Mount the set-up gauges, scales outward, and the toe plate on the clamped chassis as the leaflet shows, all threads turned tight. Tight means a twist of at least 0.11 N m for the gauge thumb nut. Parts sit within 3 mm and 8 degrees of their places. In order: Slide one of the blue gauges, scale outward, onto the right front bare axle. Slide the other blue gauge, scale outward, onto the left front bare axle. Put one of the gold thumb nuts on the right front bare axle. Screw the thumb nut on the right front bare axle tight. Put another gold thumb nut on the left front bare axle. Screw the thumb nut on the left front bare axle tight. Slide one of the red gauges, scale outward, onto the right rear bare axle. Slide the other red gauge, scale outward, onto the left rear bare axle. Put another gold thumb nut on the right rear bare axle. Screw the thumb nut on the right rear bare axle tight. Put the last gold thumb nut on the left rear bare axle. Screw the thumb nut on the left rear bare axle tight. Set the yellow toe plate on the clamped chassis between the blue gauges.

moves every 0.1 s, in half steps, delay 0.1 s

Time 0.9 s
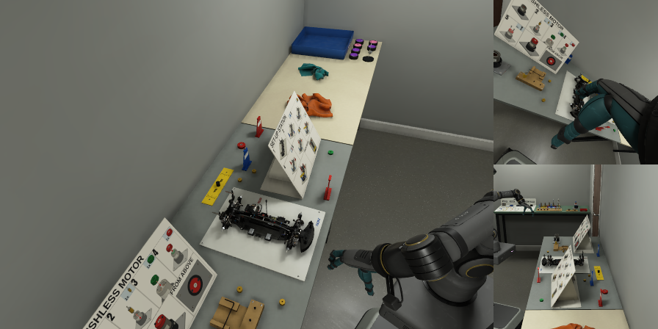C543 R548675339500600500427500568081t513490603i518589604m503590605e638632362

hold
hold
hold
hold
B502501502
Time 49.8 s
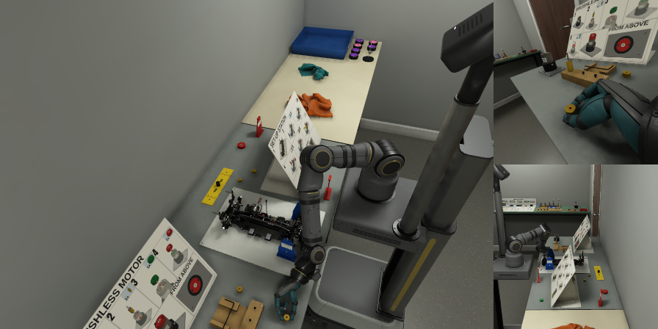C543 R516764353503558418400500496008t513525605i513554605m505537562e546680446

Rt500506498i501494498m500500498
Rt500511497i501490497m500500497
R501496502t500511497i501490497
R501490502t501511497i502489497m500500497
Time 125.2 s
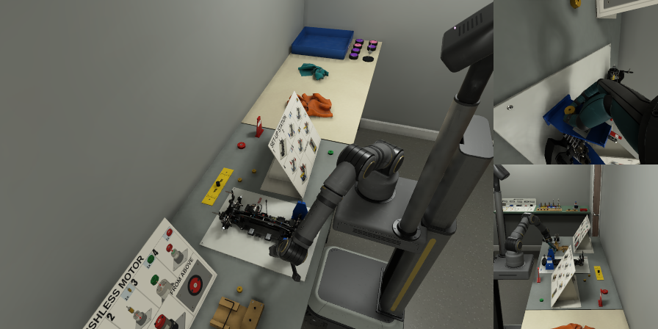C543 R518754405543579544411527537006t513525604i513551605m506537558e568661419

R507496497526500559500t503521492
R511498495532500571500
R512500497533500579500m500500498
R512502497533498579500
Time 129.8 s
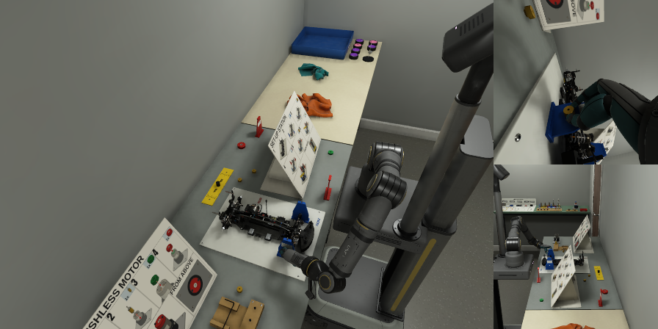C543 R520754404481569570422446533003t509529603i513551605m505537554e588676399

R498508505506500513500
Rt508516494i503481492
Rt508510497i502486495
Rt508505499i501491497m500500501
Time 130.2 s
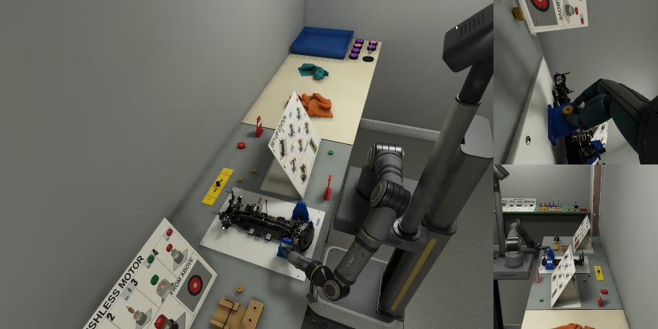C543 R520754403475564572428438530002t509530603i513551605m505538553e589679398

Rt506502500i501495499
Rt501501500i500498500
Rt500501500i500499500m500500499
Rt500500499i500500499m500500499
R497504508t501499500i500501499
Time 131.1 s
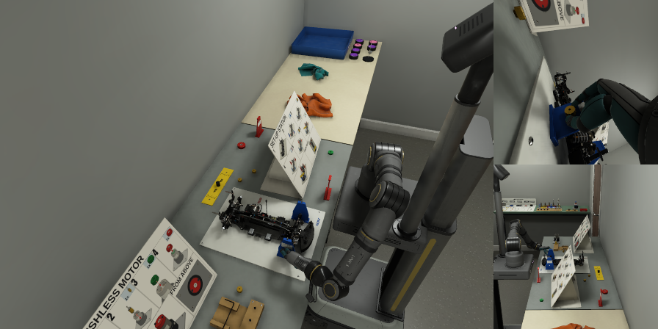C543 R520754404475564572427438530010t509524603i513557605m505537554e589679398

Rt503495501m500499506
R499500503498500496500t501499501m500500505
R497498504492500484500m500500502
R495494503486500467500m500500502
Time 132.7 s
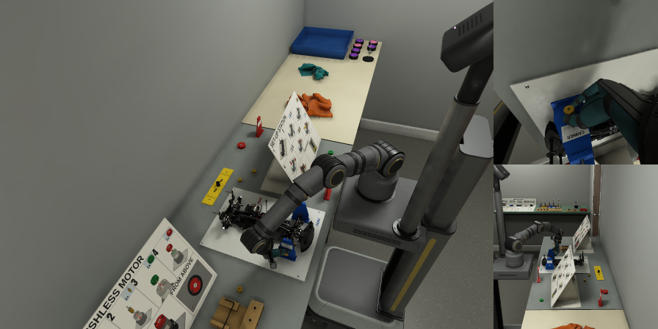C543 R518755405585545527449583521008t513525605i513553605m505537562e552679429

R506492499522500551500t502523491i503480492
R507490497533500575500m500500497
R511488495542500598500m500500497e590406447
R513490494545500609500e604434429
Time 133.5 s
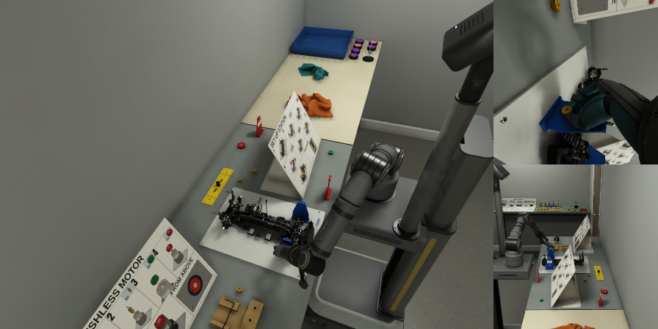C543 R519753404515581557409489539000t509531602i516550605m506537555e576662412

R512514501531496580500t509507498i500488495m500501499
R506516504524498560500t506507498i499489496
R501516506514498535500t506508498
Rt506503500i501493498
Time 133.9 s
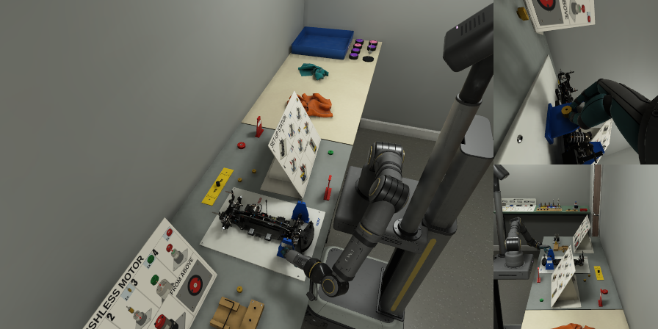C543 R520753403477566572426441531000t506534601i513550604m506538554e589677399

R495512509503500505500t507498501i501497499m500499502
hold
Rm500499503
Rt505500501i500496499m500500501
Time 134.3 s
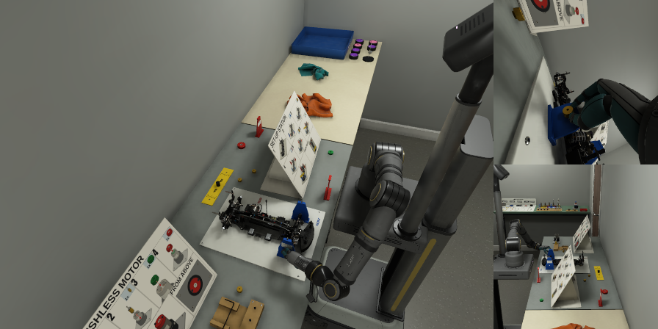C543 R520753403476564572427438530000t507532601i514552605m506537556e589678399

Rt501500501i500499500m500500499
Rt500499500i500501500
Ri500501500
Rt501497500i500501500
Rt501496501i500502500
Rt502490502i500505500m500500501
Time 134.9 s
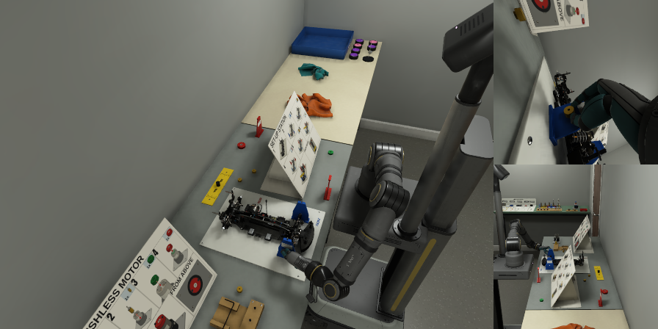C543 R520754403476565572427439530000t505533600i513554605m506537555e589678399

Rt506485504i500507500m500501503
Rt509481504i500505500m500500505
Rt509484503m500500505
Rt504494501
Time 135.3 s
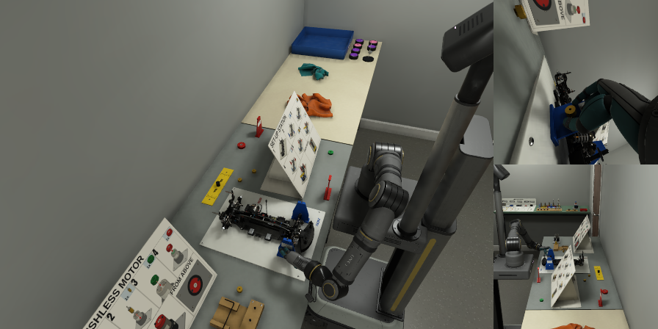C543 R520755404476565572427439530021t513515604i513561605m506537560e589679399

Rt500502500m500500502
Rt498505500
hold
hold
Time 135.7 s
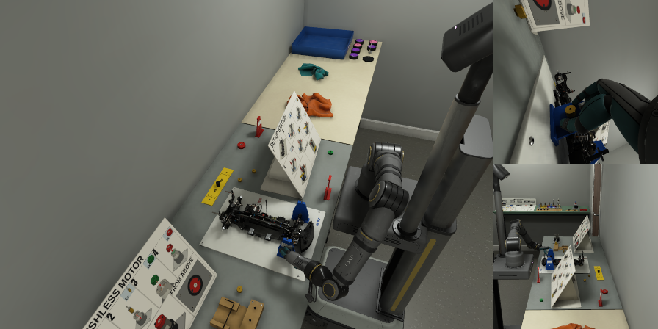C543 R520755404476564573427439530019t513517605i513561605m506537562e589679398

hold
R497496504492500484500t500502500i500499500
R495494503485500463500t500506499i500495500
R491490504473500438500t500501500i500499500
R487492506466500419500
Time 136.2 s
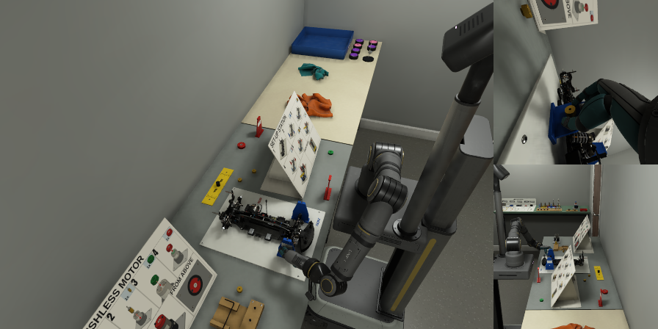C543 R519754404489573567417456534014t513521604i513558605m506537562e585671402

R486494507461500408500
R486496507460500406500t500502500i500498500
R487498506464500420500t500505500i500496500
R492500506473500438500t500505500
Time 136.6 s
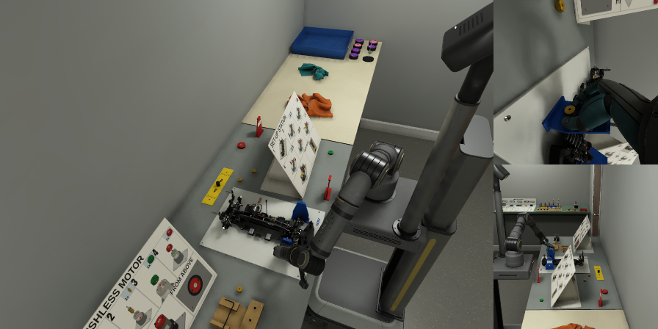C543 R519754404528581551408508539015t513520605i513559605m506537562e575662412

R495500504483500464500t500505500i500496500
Rt500505500i500496500
Rt499500500i500496500
Ri500496500
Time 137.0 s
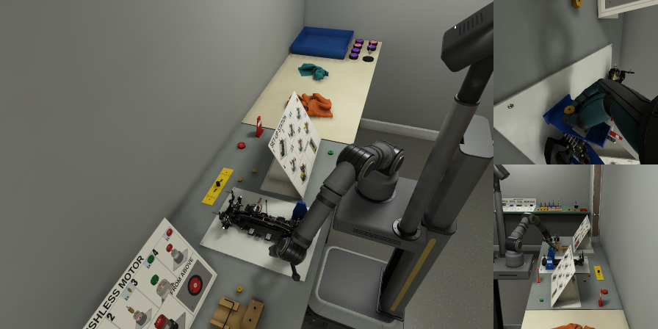C543 R518754404546578543412531537009t513524605i513553606m506537562e568661419

Rt500507498i500496499
Rt502516495i502489496m500500498
Rt502524491i503481492m500500497
R501500502501500502500t503524490i504480491
R501498502505500511500t503523491m500500497
R502498499509500524500
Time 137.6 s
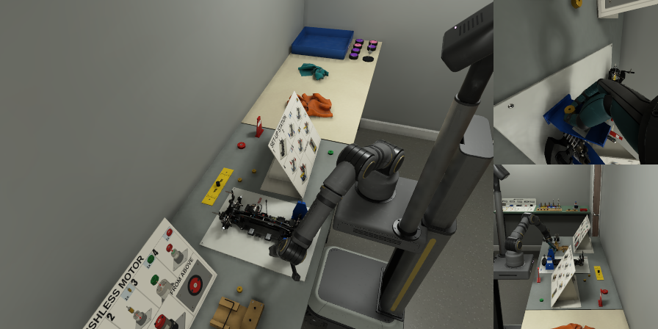C543 R519754405545578543412531537005t513527604i515552605m506537559e568661419

R504498498518500542500i495480491m500500497
R503496501526500559500i494488495
R504498500532500571500
R504498505533500579500t505519492i496487493m500500498
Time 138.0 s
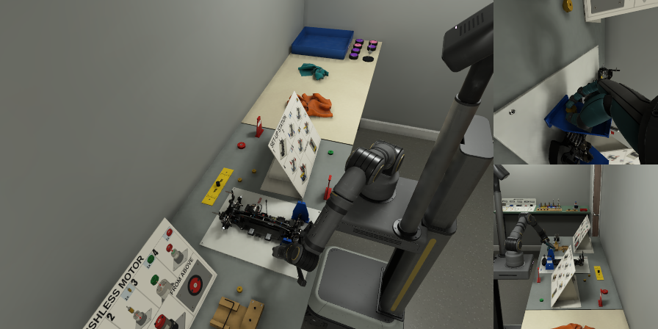C543 R520754403528582550408508539000t510530603i521546604m506537556e574661414

R506494508534500581500
R507494510531500576500
R506492508527500562500i499487493m500501498
R504490509520502548500t505518493
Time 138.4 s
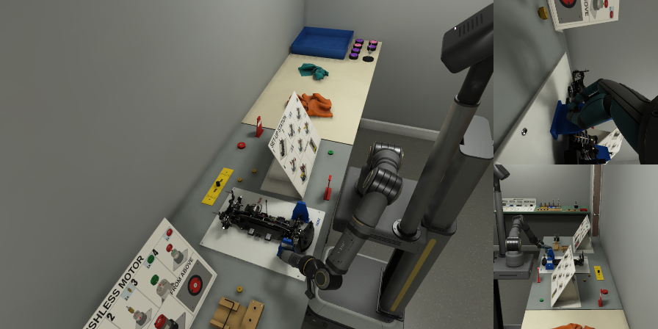C543 R519756403487573567418455534000t510531603i518545603m506537554e587674400

R502488510512502530500t504511496i498492496m500500501
R503488512508502516500t503498500i497504500m500499506
R505486511t502489501i497514502m499500507
Rt501489501i496517503m499500505
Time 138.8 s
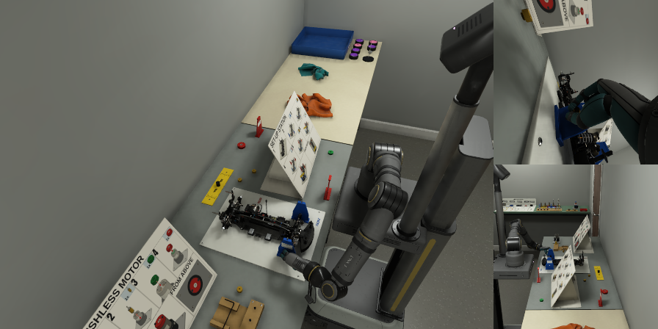C543 R519756403476566571426440530000t512529603i516544602m506537555e589679398

Rt500490501i495520503m500500504
Rt500496501i495520503
Ri495519502
R499498507499502498500i497507501m500500501
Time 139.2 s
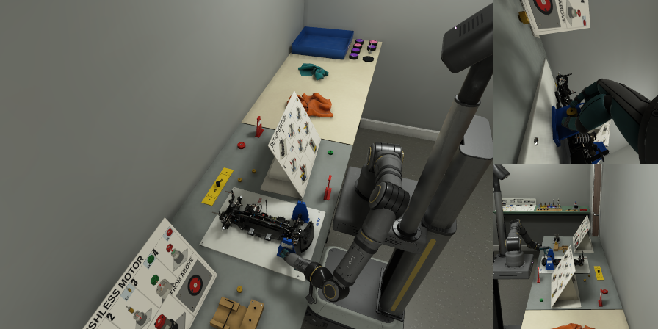C543 R520755403475565572427439530017t513518604i514559605m505537562e589679398

R496498500495500489500i500496500
R496496502488500475500i501494500
R494494505482500458500i502494500
R491494504476500440500i501497500
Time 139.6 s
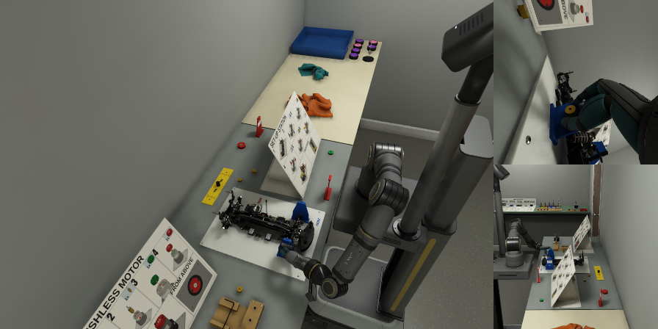C543 R520755404480568571423444532019t513519605i512563606m505537562e588676400

R489494505470500428500
R487494506468500422500
R487496506466500423500
R489498505468500429500t500504500i500496500
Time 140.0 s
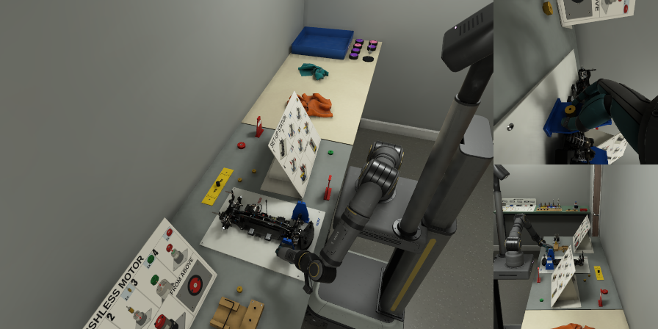C543 R519754404511580558409485538018t513519605i513560606m505537562e579664409

R492498506474500441500t500506500i500494500
R494498505481500456500t500506500i500494500
R497500504488500475500t500505500i500493500
Rt500501500i501493500
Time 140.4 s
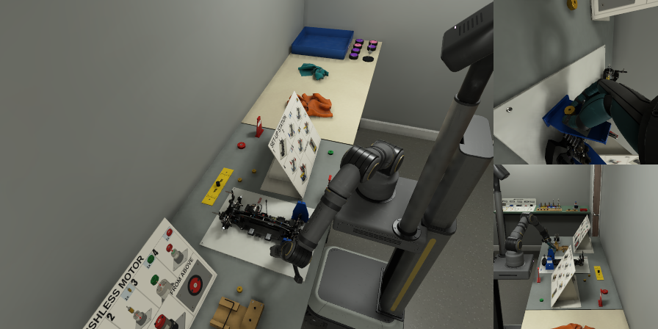C543 R518754404543578544411528537010t513524605i513554606m505537562e568661419

hold
Rt500511497i501491497m500500499
Rt502520494i503483493m500500497
Rt502526490i504477489
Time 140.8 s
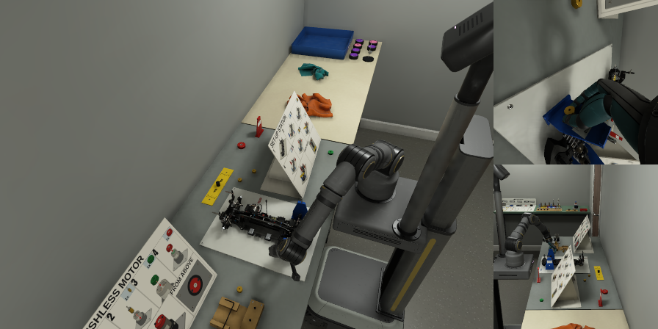C543 R518754405545578543412531536007t513525605i513551606m505537562e568661419

R501496502505500511500m500500497
R502496499511500524500i503477489m500500497
R505494497519500544500t501518494i502483493
R507496497524500560500t501514495i501486495m500500497
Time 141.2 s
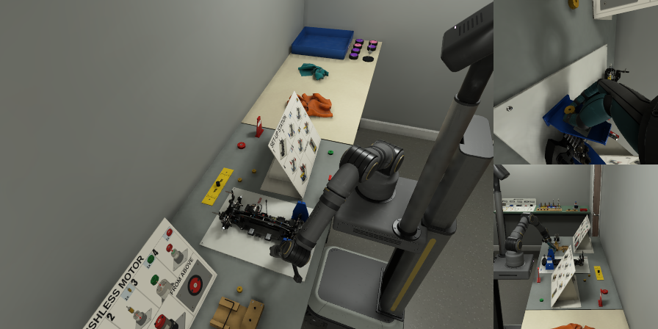C543 R519754404535580548409517538006t512526605i513551606m505537558e572661416

R510498498530500572500t502515495i502486495
R510500498532500578500i503485494m500500498
R511502499532500578500t505515495i503484494m500500498
R511506499530500572500t505517495i503482493m500500498
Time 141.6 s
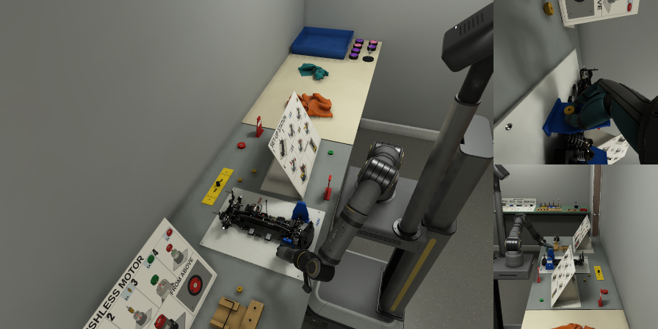C543 R519754404499578563412469537005t510527604i514552606m506537555e583667405

R507506501524498560500t506519494i503479492
R504508503519498544500t507520493i504477491m500501498
R502506504512500525500t507522492i504475489
R499506507506500513500t508521492i505475489
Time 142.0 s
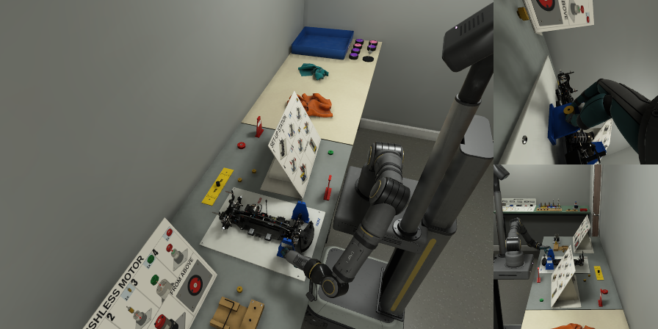C543 R520754404477567571425441531004t509528604i513552606m506538553e589676399

hold
R496506506
hold
Rt506516495i503482493
Rt502506499i501494498
Rt500499500i500501500
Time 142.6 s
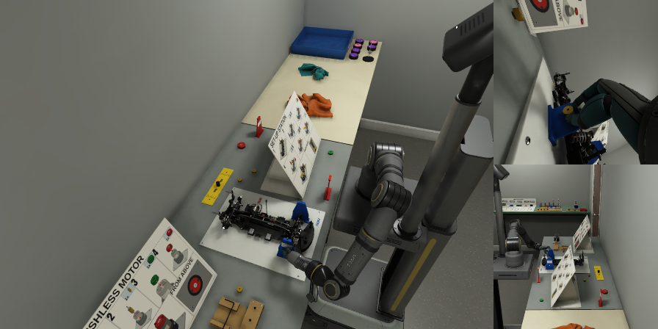C543 R520754403475564572428438530004t510528604i513551606m506538552e590678398

Ri500501500
Rt501498500i500501500
Rt501498500i500501500
Rt502495500i500506499m500500501
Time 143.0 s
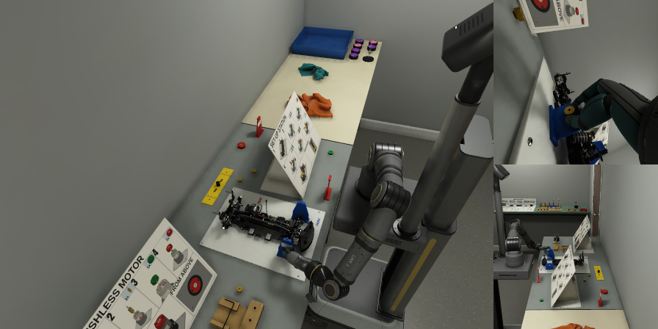C543 R520754404475565572427438530008t509525604i513554606m506538552e590679398

Rt503492500i500507499m500500502
Rt504491500i500505499m500499506
Rt502496500i500502500m500500505
R499500503498500496500t501501500m500500505
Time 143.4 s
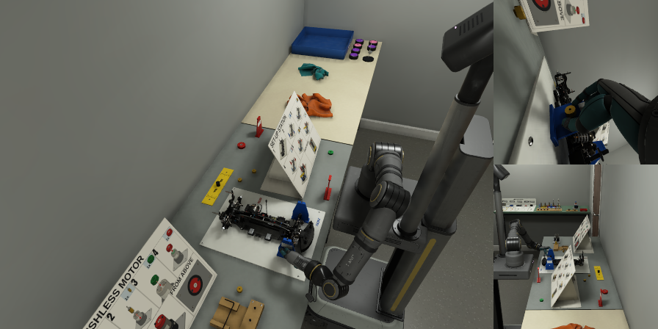C543 R520755404475565572427438530019t512517604i513560605m506537556e589679398

R497496504492500479500m500500504
R495492503483502459500i500499500m500499504
R488490503473502433500
R485492505463502413500
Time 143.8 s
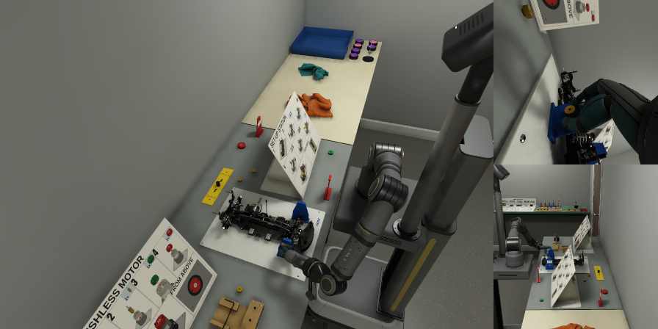C543 R519754404491574567416458535017t513519604i513560605m506537562e585671402

R484492508455500395500
R482496509450500384500
R483500510446500377500
R483504510446500377500t500501500i500497500
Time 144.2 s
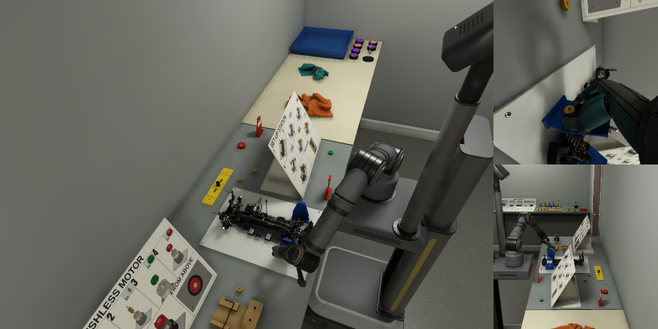C543 R519754404545577544412530538017t513519604i513560605m506536562e568662418

R487508510449500383500t500504500i500495500
R491510509452500394500i500495500
R496512506462500416500t500504500i500495500
R498508505475500443500t500503500i500496500
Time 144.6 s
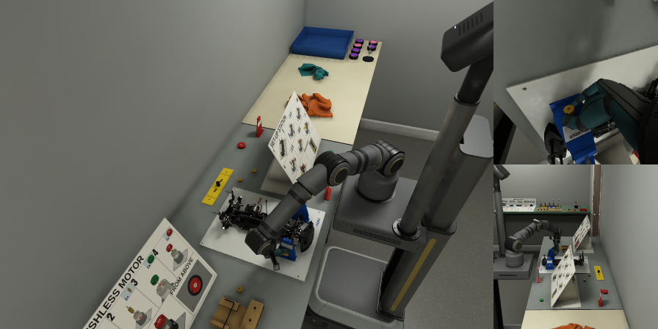C543 R518754405584547528446581523011t513522604i513555605m506536562e554675428

R502502504492500479500t499503500
R504496503507500514500t499503501i500499500
R507490501522502551500t500502500i501495499
R508488498534500581500t501510497i502486496m500500498
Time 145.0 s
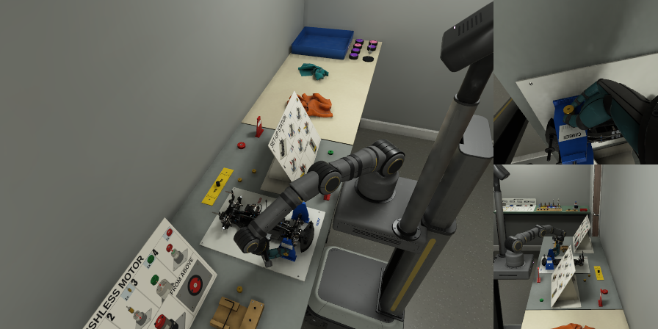C543 R518755405588540526454587519008t512525605i513553606m506536562e550686430

R511486495542500604500t503518493i504479492m500500497
R512486492548500616500t503516494i503482493e612402432
R515490490550500625500t503514495i500484493m500500497
R517496490550498625500t504512496
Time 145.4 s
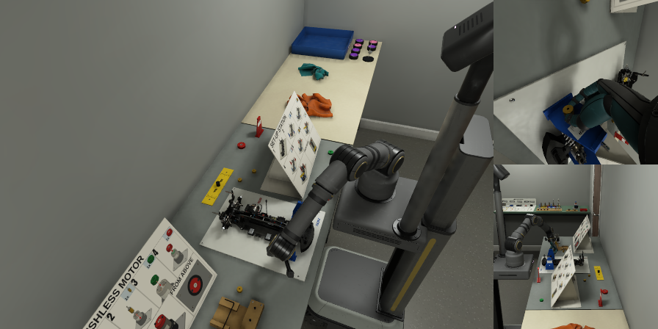C543 R518754405550575542415536537004t510527603i516551606m506537559e564664422

R519504493549496618500t507512496m500500497
R517510494544496607500t508508498i502489496
R514514498536498591500t508502500i501495498m500500498
R509516500527498571500t508499501i501496499
